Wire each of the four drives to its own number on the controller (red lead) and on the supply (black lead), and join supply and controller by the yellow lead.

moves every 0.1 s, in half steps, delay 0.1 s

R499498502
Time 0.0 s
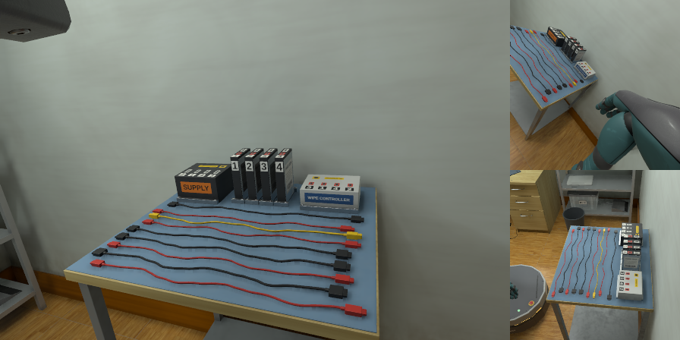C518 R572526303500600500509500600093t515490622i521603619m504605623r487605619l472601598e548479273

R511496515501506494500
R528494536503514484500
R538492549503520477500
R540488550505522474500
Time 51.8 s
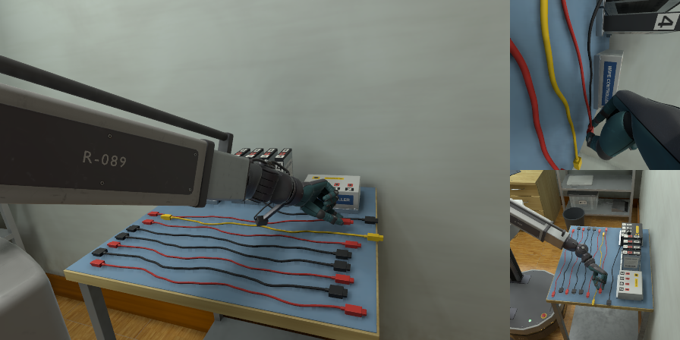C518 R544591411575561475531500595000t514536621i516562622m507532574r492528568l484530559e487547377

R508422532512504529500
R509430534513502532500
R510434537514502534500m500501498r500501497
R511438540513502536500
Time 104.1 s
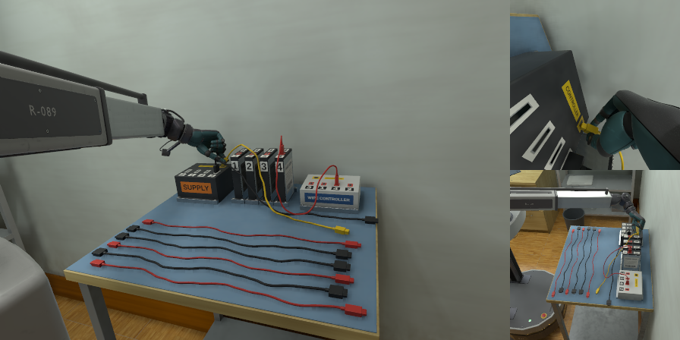C518 R470573491566567467545499589000t513538622i516560622m507533570r492529564l482531556e426532457

hold
R497500501504500500500
R492500503508500497500
R489500504508500497500
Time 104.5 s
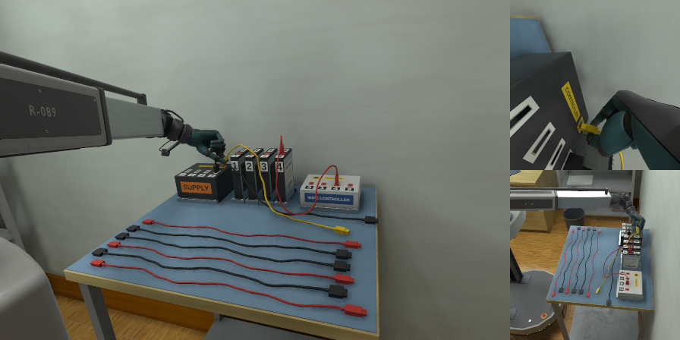C518 R469573491567567468545497589000t512538622i516560622m507533570r492529564l482531556e426532457

R488500502508500497500
R488502502508500497500
R490500502509500499500
R496500500510500513500
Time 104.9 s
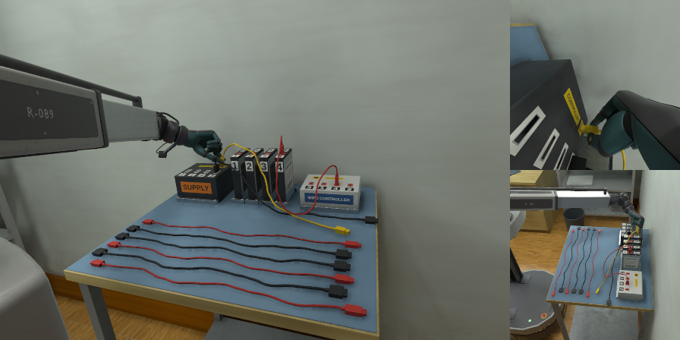C518 R466573492568568473545490589000t511538622i516560622m507533570r492529564l482531556e423534455

R501500498509498524500
R504498500509498530500t505514495i501490497
R506498501511500531500
R507498499511500531500
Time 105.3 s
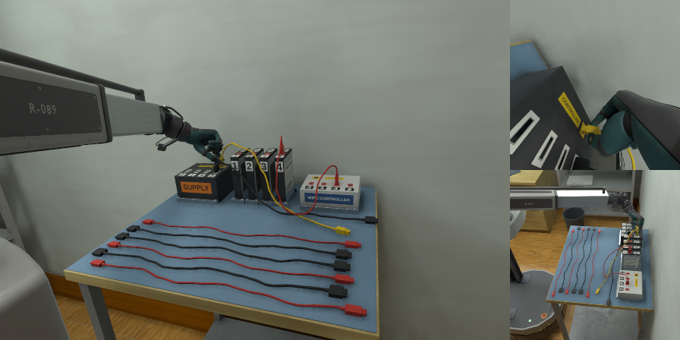C518 R466573492555580478546492588000t511538622i516560622m507533570r492529564l482531556e427529453

R507496499509498530500
R508496497509498530500
R508498497511498531500
R507498499511500531500
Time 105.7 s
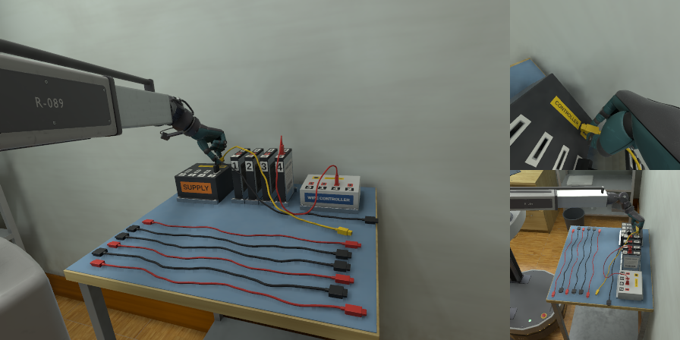C518 R466573492536592485547497588000t513538622i516560622m507533570r492529564l482531556e436523449

R507498499509500530500
R507498499509498530500
R508498497510500528500
R505498498504500511500
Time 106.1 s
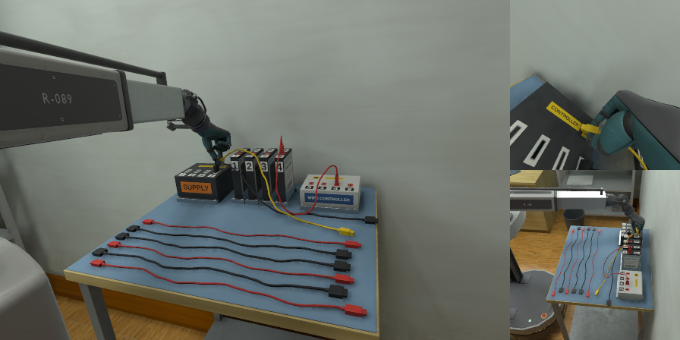C518 R466573492514599492546501589000t513538622i516560622m507533570r492529564l482531556e446520445

R504500500496500494500
R502500501495500491500
hold
hold
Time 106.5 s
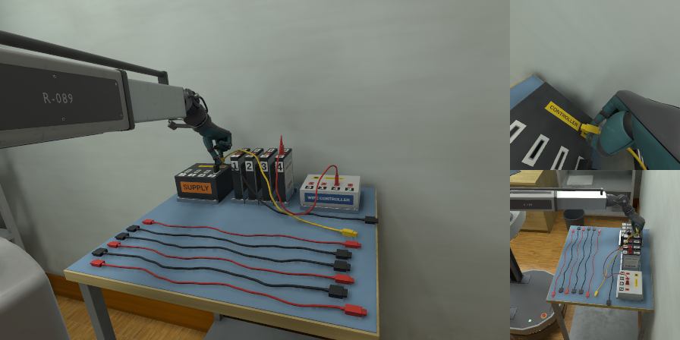C518 R467573492515598491547501588000t513538622i516560622m507533570r492529564l482531556e447519445

hold
hold
hold
R502496501498500495500
R502492501497502488500
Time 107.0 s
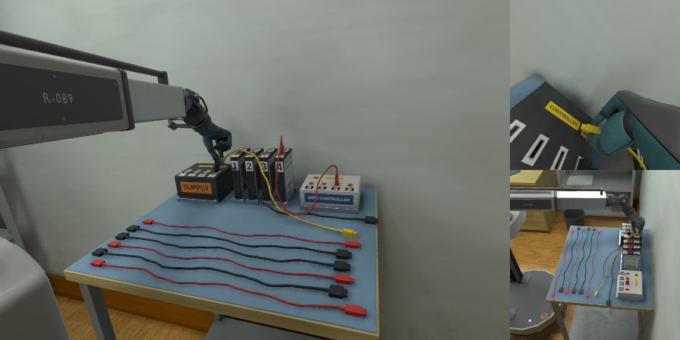C518 R467573492516598491547501588000t513538622i516560622m507533570r492529564l482531556e447519445

R500494500493502480500
R500498500489502474500
R502500501487502470500
R502500501487504468500
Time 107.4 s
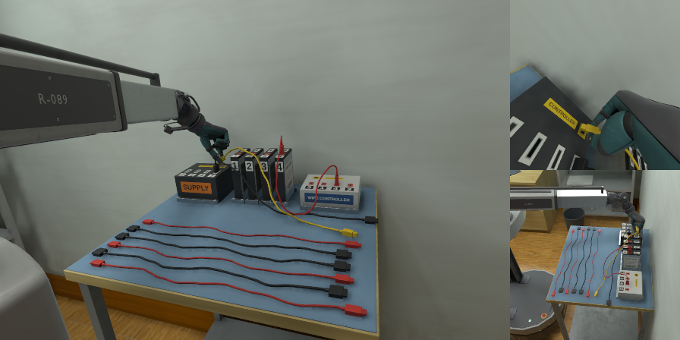C518 R468571492534592483548498588000t513538622i516560622m507533570r492529564l482531556e439521449

R500500500487504468500
R502500501487502468500
R502500501487502468500
R504500502489504469500
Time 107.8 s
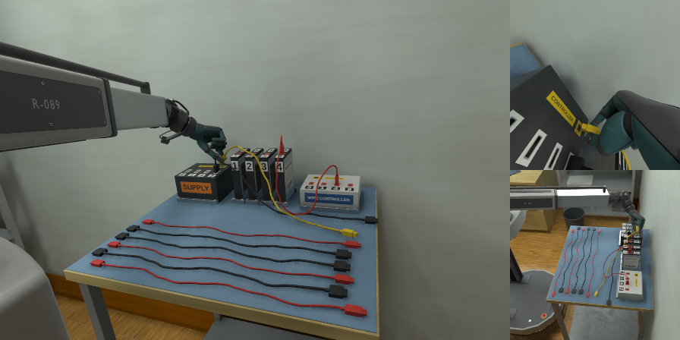C518 R468571492552581475549495587000t513538622i516560622m507533570r492529564l482531556e432525453

R502500501488502471500
R502502501489502474500
R503500499492502479500
R503500499494502484500
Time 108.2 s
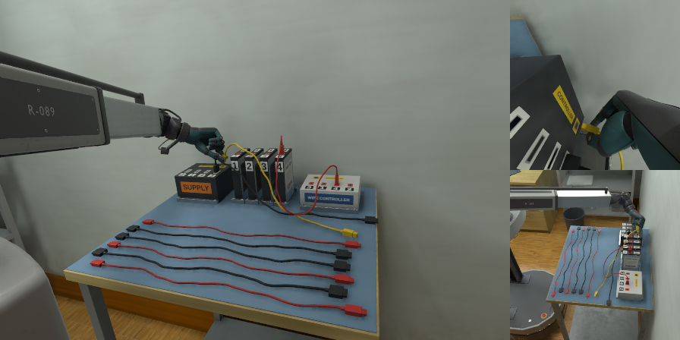C518 R469571491568565467549491586000t513538622i516560622m507533570r492529564l482531556e424533457

hold
hold
hold
R502500501
hold
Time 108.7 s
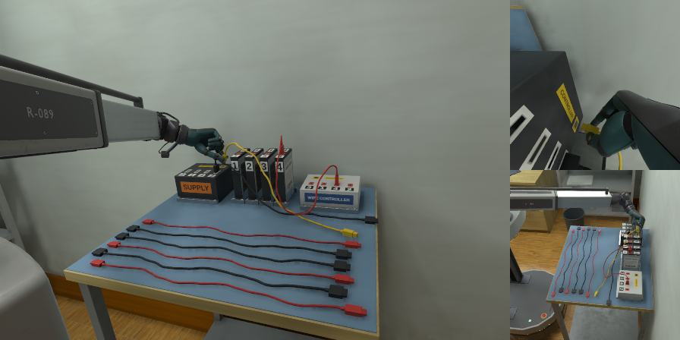C518 R469571491570562466550491586000t513538622i516560622m507533570r492529564l482531556e423534458

hold
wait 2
R496502500495498502500
R490504502489494504500
R487504505487494505500
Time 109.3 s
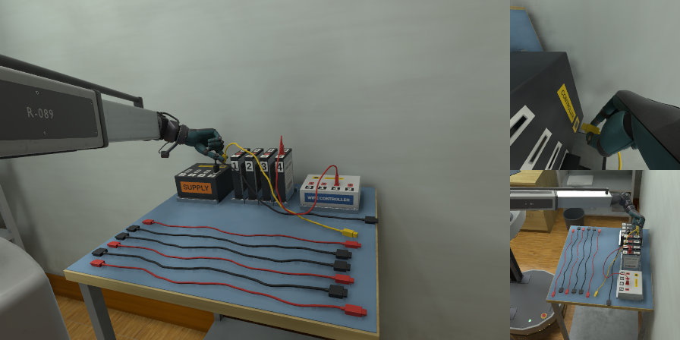C518 R469571491570562466549492587000t513538622i516560622m507533570r492529564l482531556e422534458

R488504503489496506500
R495504502494498504500
R504504500t501514495i502489497
R512504498
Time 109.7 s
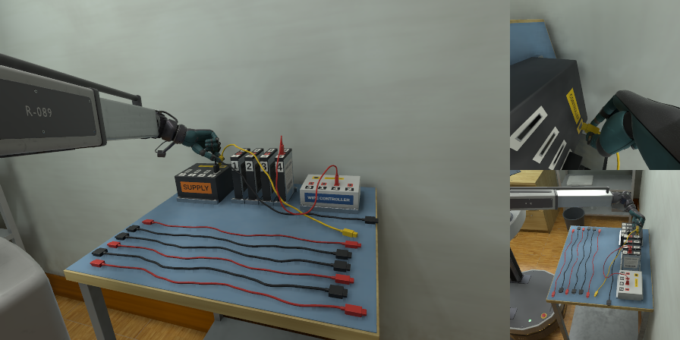C518 R466572492570562463546500589000t514538622i516561622m507533570r492529564l482531556e421533460

R515506500
R516508498
R516508494
R511504496
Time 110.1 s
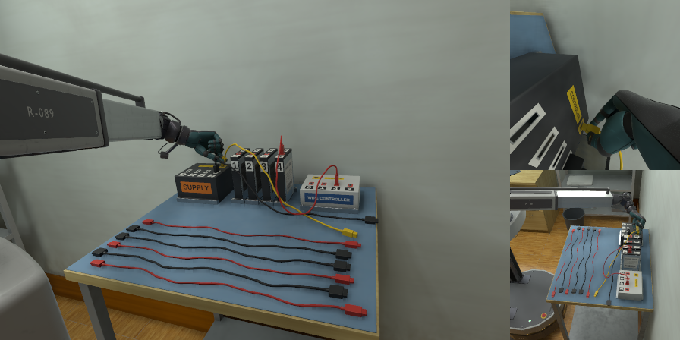C518 R469573492569562463546501589000t512539622i516561622m507533570r492529564l482531556e424534459

R505502498
hold
hold
hold
